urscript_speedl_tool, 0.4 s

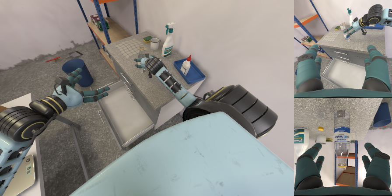R -19 448 574, -26 50 83, -95 0 -30, 102, tips 19 -59 131, 19 59 131, -19 59 131, -19 -59 131. L -226 315 264, 36 34 87, 83 31 -47, 112, tips 19 66 131, 19 -66 131, -19 -66 131, -19 66 131. Camera 1459, 0 85 52, 100 0 0

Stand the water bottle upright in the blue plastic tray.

speedl(in_tool([-0.004, -0.005, 0.127, -0.09, 0.00, -0.03]), a=5) # right
rq_move(51) # right
set_thumb([0.000, 0.013, 0.000]) # right
set_index([0.000, -0.012, 0.000]) # right
set_middle([0.000, -0.012, 0.000]) # right
set_ring([0.000, 0.012, 0.000]) # right
speedl(in_tool([0.000, 0.000, 0.000, 0.00, 0.00, 0.00]), a=5) # left
rq_move(0) # left
set_thumb([0.000, 0.000, 0.000]) # left
set_index([0.000, 0.000, 0.000]) # left
set_middle([0.000, 0.000, 0.000]) # left
set_ring([0.000, 0.000, 0.000]) # left
